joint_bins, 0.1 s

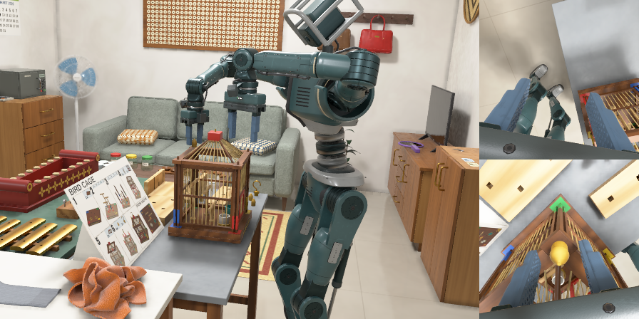R joints 100 45 -110 103 -86 76 -71, 460 -200 305, 1 1 -100, -80 -60 -1, 44. L joints 133 67 -124 112 -73 90 -100, 399 330 432, 0 0 -100, 64 -76 0, 64. Torso joints 491. Base. Camera 714 1606 689, -23 -94 -24, -97 22 5

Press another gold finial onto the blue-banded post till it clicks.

130 129 129 129 129 130 128 102 128 128 128 128 128 128 128 148 128 128 128 128
